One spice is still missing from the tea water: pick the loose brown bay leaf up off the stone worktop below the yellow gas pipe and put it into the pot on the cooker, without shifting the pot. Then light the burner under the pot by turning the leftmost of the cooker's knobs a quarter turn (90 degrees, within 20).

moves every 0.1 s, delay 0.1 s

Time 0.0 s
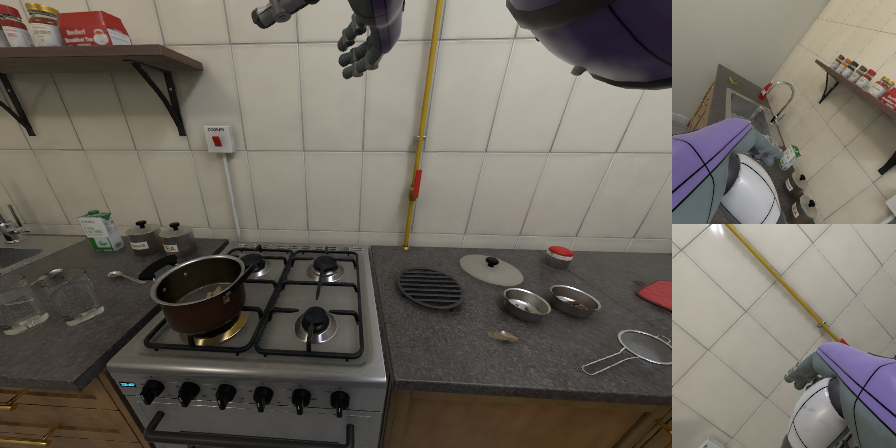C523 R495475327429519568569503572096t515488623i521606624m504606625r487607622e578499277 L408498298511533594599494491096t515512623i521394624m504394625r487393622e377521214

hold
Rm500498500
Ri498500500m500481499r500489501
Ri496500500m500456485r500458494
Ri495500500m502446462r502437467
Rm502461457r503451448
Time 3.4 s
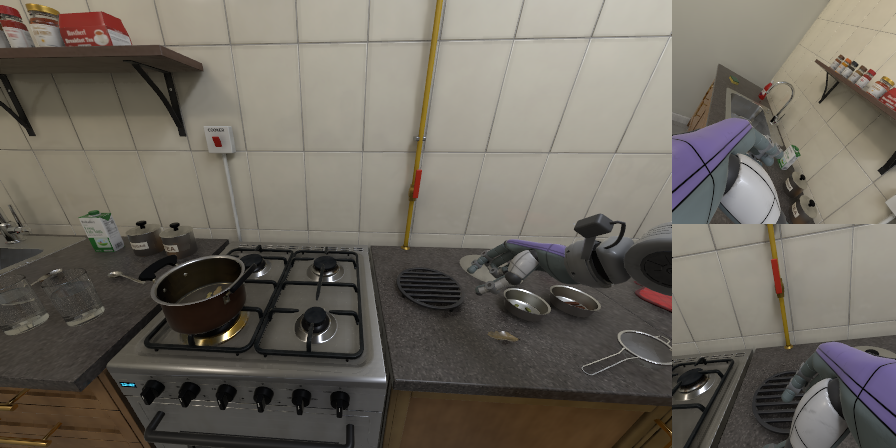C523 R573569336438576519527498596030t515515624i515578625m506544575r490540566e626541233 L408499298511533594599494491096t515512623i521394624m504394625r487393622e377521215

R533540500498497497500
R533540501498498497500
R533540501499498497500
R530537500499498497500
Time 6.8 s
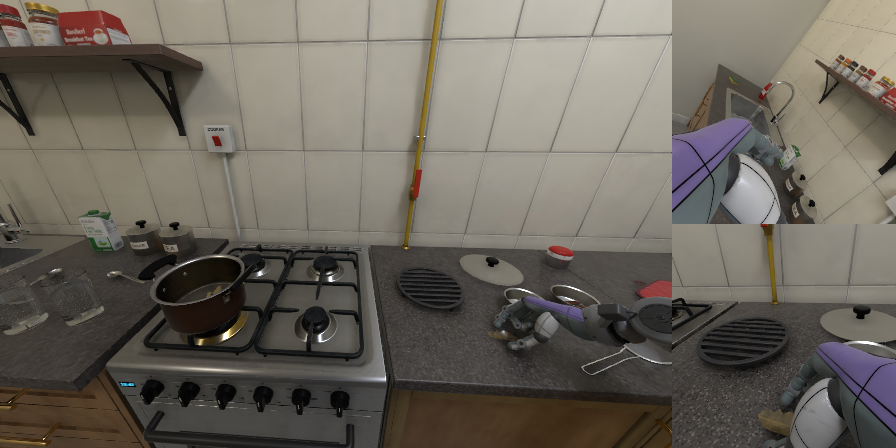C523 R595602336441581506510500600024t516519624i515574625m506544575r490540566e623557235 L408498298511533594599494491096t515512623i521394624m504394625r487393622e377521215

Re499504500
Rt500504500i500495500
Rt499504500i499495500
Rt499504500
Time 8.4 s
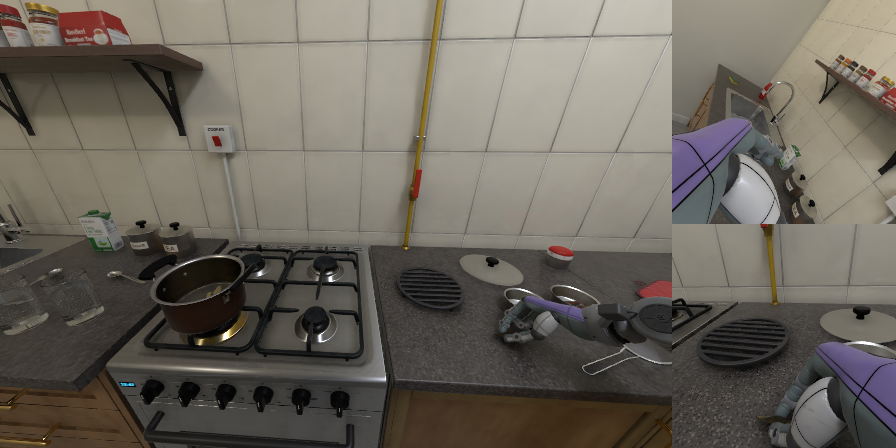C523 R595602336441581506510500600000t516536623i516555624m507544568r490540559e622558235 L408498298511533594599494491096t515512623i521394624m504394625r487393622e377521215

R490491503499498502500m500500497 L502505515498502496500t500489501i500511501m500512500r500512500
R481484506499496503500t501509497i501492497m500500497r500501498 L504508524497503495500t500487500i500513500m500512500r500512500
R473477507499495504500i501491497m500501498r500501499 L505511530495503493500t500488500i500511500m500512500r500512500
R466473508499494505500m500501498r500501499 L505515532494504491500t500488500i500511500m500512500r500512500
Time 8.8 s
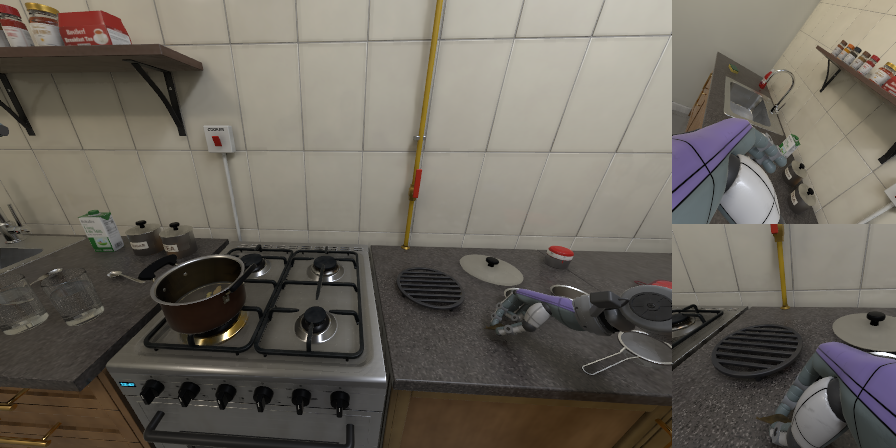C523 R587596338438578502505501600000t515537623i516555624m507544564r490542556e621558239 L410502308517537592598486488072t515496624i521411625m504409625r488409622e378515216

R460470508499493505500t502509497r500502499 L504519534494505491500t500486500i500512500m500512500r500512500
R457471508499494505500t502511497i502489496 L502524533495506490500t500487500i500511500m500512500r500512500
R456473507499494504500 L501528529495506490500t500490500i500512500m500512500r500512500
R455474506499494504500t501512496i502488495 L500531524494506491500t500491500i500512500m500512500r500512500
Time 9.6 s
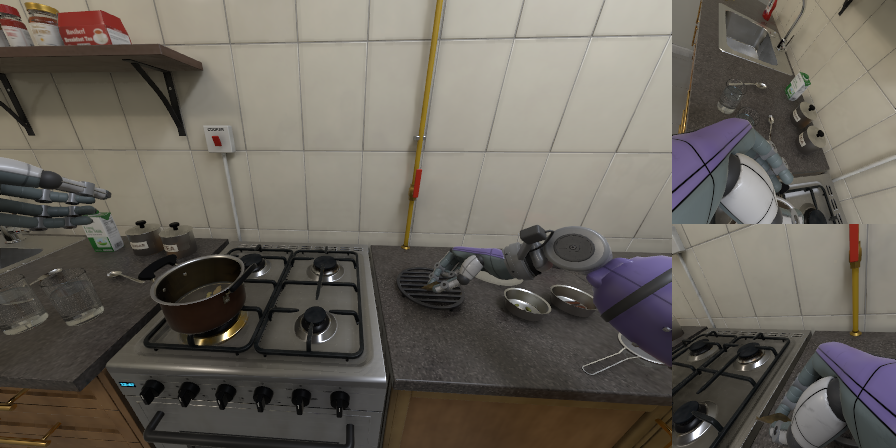C523 R552574343429570490488503599000t515537623i516554624m507545562r490544555e614559254 L411524327540543581589460478026t515474624i521434626m504433625r488432622e376524227

R468486503499497502500 L499528502498504496500t501490498i500506498m500503499e508568527
R459482504499497503500e486495521 L495536498498503497500t500499500i500501500m500501500e512564512
R452480504500496503500 L493540493498503497500t499500500i500498500
R450480504501496503500 L493539490498503498500t499503501
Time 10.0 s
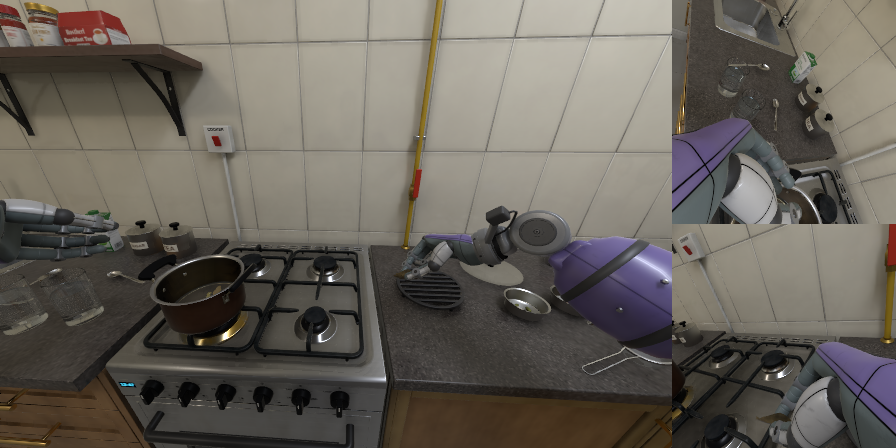C523 R533566345427567485483503598000t515537623i516554624m507545562r490544555e606558265 L410540326548543577585454473020t515470624i521437625m504435625r488435622e381561237

R450483503500496503500 L494539489499503499500
R450483503500496502500 L494539488500503499500
R449484503500497502500 L495538487500502500500
R448485503500497502500 L495538485500502502500
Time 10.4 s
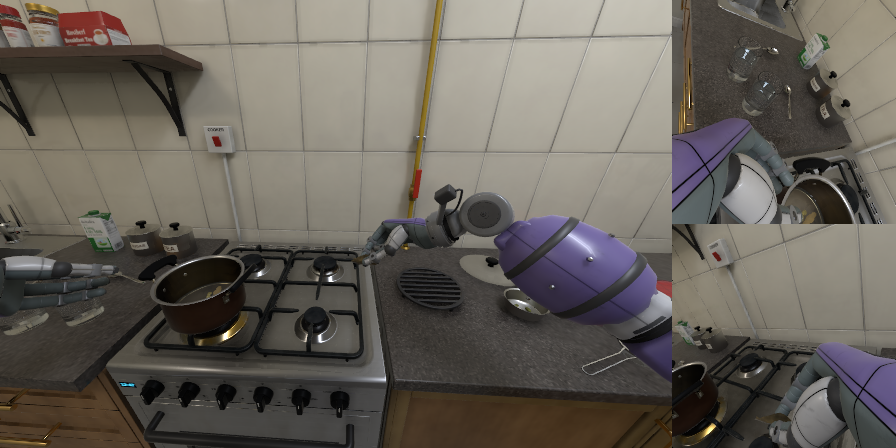C523 R511559346426565480477503597000t515537623i516554624m507545562r490544555e595556276 L407557321552543574583453470022t515471625i521435625m504435625r488435622e389582229

R450487502500497502500 L496537485
R448488502500497502500 L496538485501500503500
R447490502500497502500 L496538485501500504500
R449492501501498502500 L498537485501499505500
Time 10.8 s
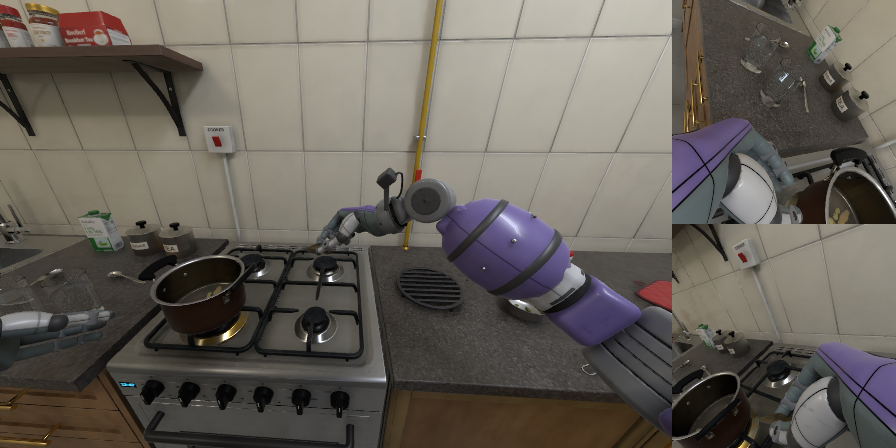C523 R488553347426563476472502596000t515537623i516554624m507545562r490544555e580553286 L405574314550544574584457468022t515471625i521435625m504435625r488435622e400594216

R448494501501498501500 L499537486501498506500
R448495501500498501500 L500537487501498507500
R447499500500497501500 L501538488501496508500
R447501499501497501500 L503539489501495509500e532511470
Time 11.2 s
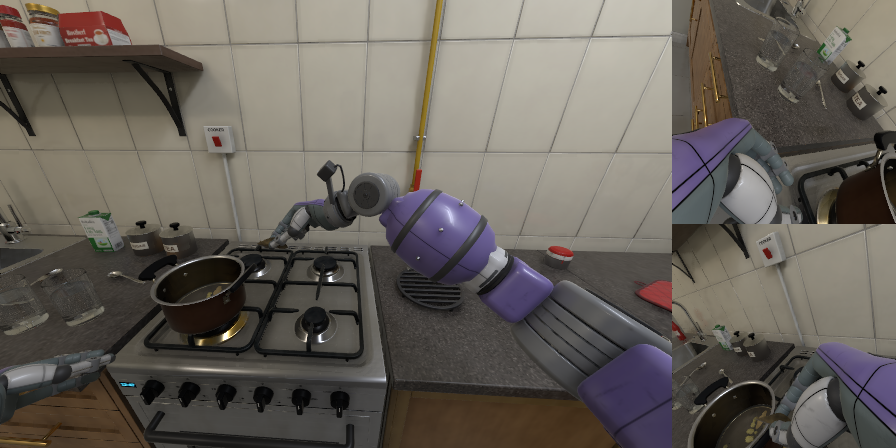C523 R465551347426561473467502595000t515537623i516554624m507545562r490544555e562550291 L405591308542548577590467471022t515471625i521435625m504435625r488435622e413602201

R448505499 L504538491500494510500
R448510498501499500500 L505537492500493511500
R450516497501498500500e462490501 L506534495500492511500e537511487
R452524496501498499500e465487499 L507531498500491512500e531508491
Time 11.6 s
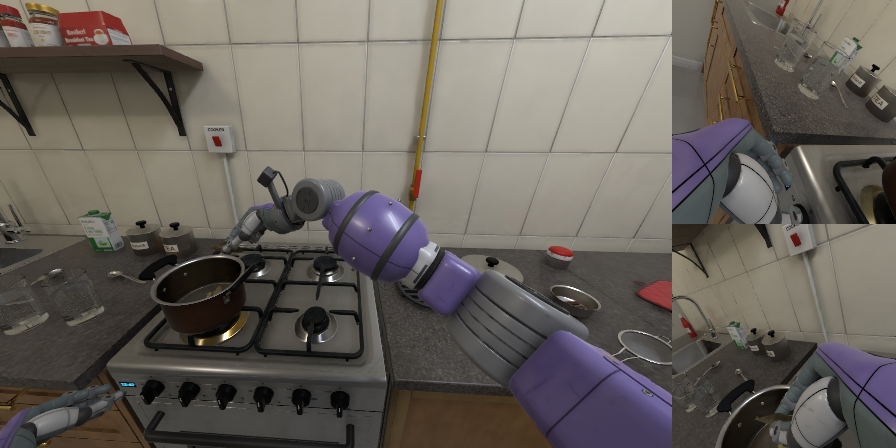C523 R442556346427562471464501593000t515537623i516554624m507545562r490544555e544547293 L406607305526553581596482481022t515471625i521435625m504435625r488435622e429606192

R462528497501499499500e471490497 L507525500500492511500e524505495
R470530496501500499500e477495497 L507522500499492510500e520504498
R482527497501500499500e485499497 L506516501499494508500e514504501
R490522498501500499500t502512496e491499498 L504512502499495506500e509503502
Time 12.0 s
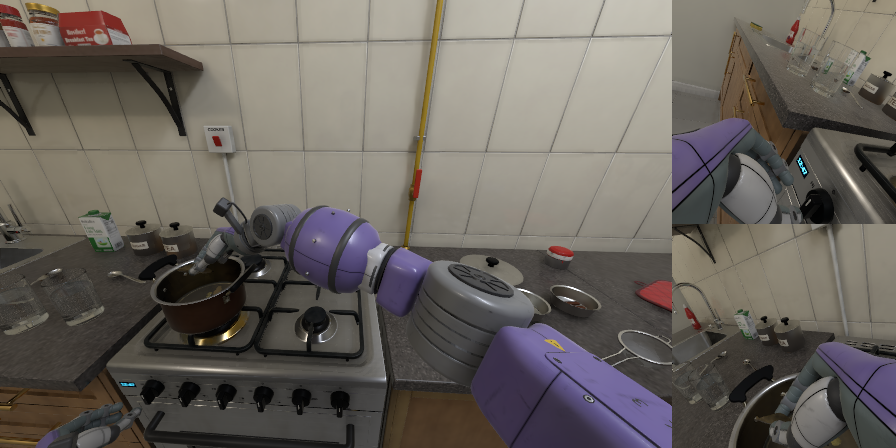C523 R428568344428563471462500593000t515537623i516554624m507545562r490544555e533544291 L409616305509556582600497491022t515471625i521435625m504435625r488435622e438608191

R496513499e497498499 L502507501500497503500e505502502
Le502501501
R500501500 L500500500
hold
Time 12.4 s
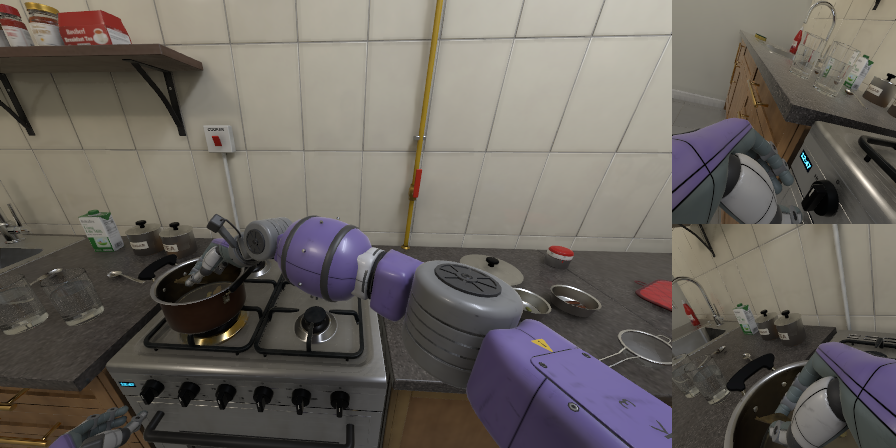C523 R427571344428564471463500593000t515537623i516554624m507545562r490544555e532544291 L409618305505557582600500494022t515471625i521435625m504435625r488435622e439609191

hold
R498503499502502493500 L500500501e496499501
R496506499504504487500 L501500503e492499502
R493508499505504485500 L501500504e491499503
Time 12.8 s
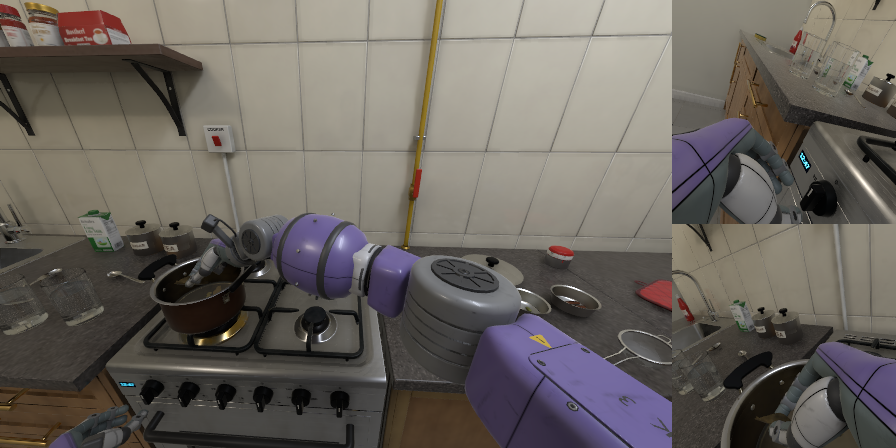C523 R426573343434571475465501594000t516537623i516554624m507545562r490544555e530540291 L409618306505557582600500494022t515471625i521435625m504435625r488435622e437609192

R494511500505504485500 L502500504e491499504
R495510500505504487500 L502500504e490499503
R496508500504503490500 L501500503e491498503
R498505499502502495500e492501497 Le495499501
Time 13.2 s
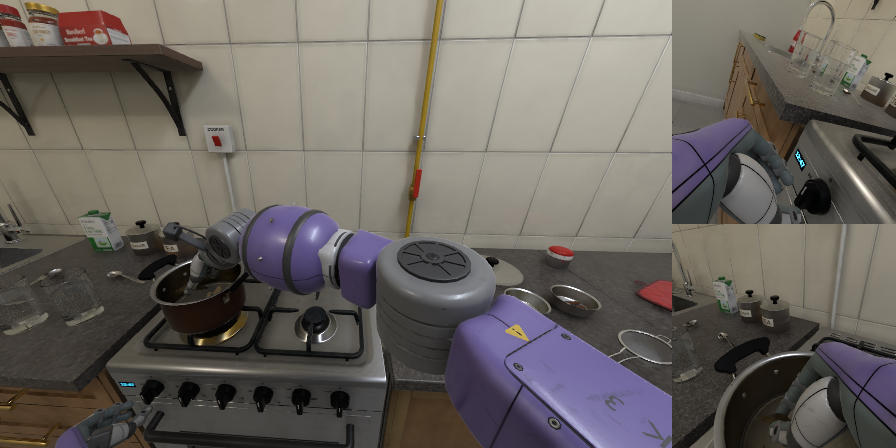C523 R425577344447583483470500595000t516537623i516554624m507545562r490544555e523536289 L410618308505557582600500494022t515471625i521435625m504435625r488435622e434608193

hold
hold
R500499501
hold
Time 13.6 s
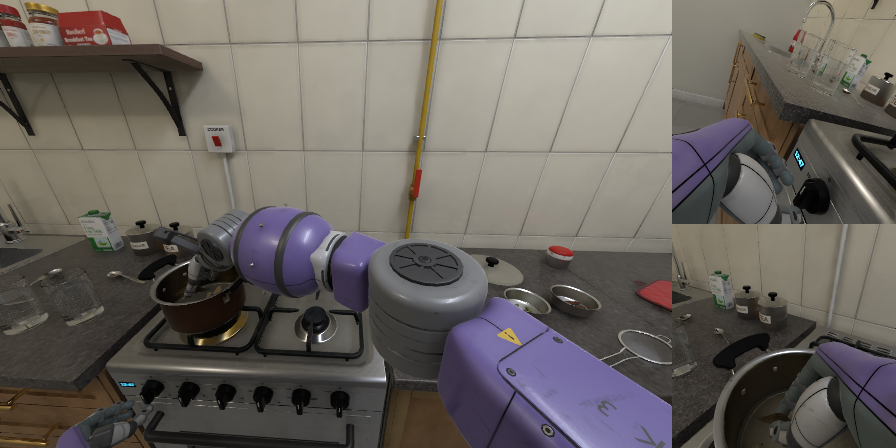C523 R425578344449584485471500596000t516537623i516554624m507545562r490544555e521536288 L410618308505557582600500494022t515471625i521435625m504435625r488435622e433608193

hold
Rt502509497i502491497
Rt501503499i501497499 L500500502
Rt500499500i500501500 L501500505
L501500506
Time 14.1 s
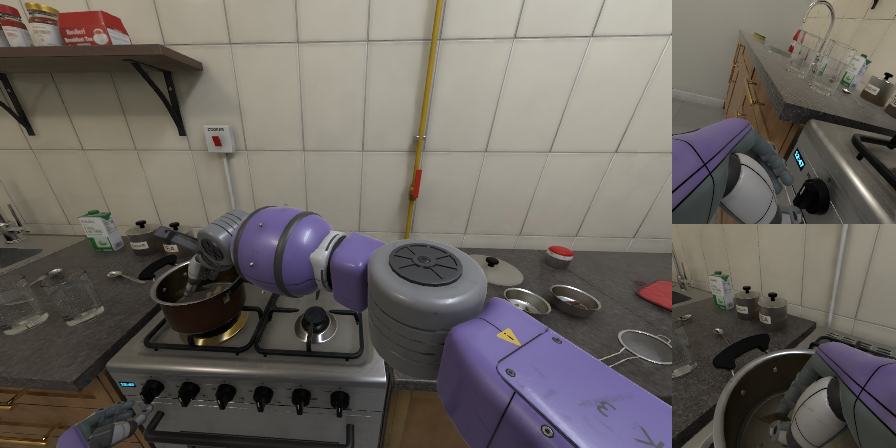C523 R425578344449584484471500596000t516537623i517555625m507545562r490544555e521536288 L410618308505557582600500494022t515471625i521435625m504435625r488435622e433608194

Rt499498500i499501500 L500500505
Rt500498500i500502500 L500500505
Rt500494500i499507500m500500502r500499502 L501500506
Rt500488501i499513501r500498505 L501500506
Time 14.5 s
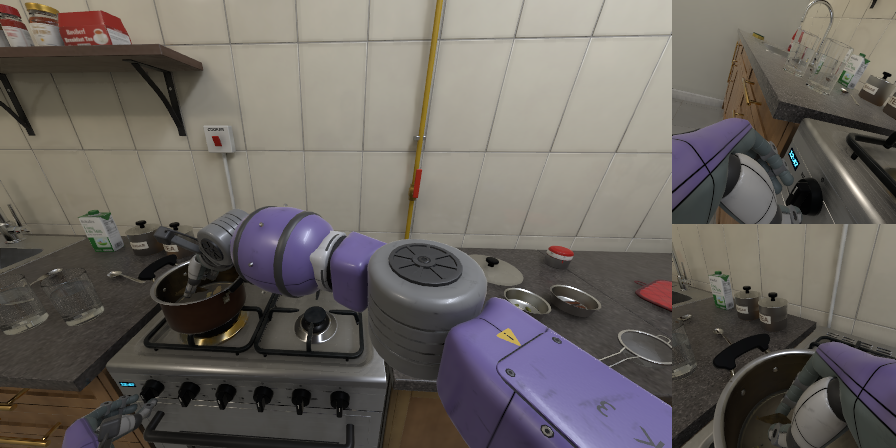C523 R425578344449584484471500596002t515534623i516557625m507545562r490544556e521536288 L410618311505556582600500494022t515471625i521435625m504435625r488435622e433609197

Ri499512501m500499507r500497506 L500500505
Rm500499504r500498507 L500500506
Ri500503500m500499507r500499505 L500500506
Rm499500506 L500500499
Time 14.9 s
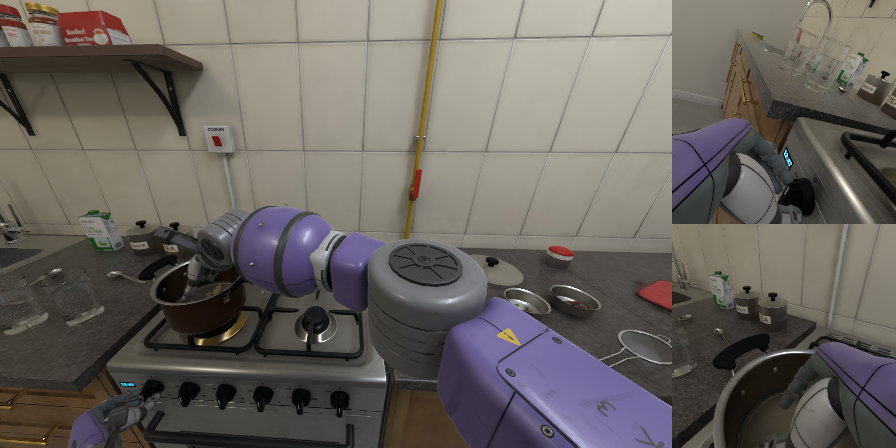C523 R425578344449584485471500596019t515523624i515570626m507544568r490540563e521536288 L410618313505557582600500494021t515471625i521435625m504435625r488435622e433610199

Rt500499500i500501500r500500502 L501500499
Rm500500502 Li501500501
hold
hold
